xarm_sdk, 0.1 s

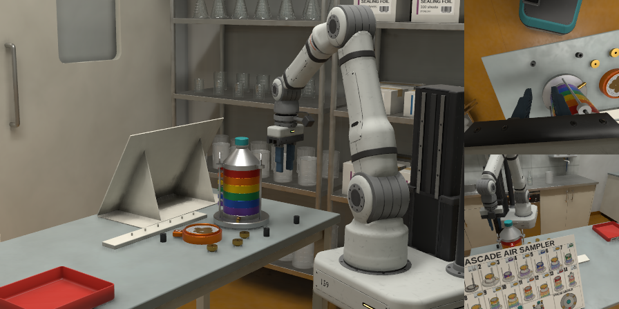R -2 -461 169, 1 0 -100, 96 27 1, 34. Base. Camera 1144 1181 621, -50 -84 -20, -86 51 0
arm.set_servo_cartesian([-1.6, -461.2, 168.7, 179.4, 0.1, 105.9])
arm.set_gripper_position(262)
base.move(0.0, 0.0, 0.0)

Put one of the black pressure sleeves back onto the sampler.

arm.set_servo_cartesian([-21.4, -447.3, 112.1, 179.9, 0.3, 103.9])
base.move(-0.1, 0.0, 0.0)
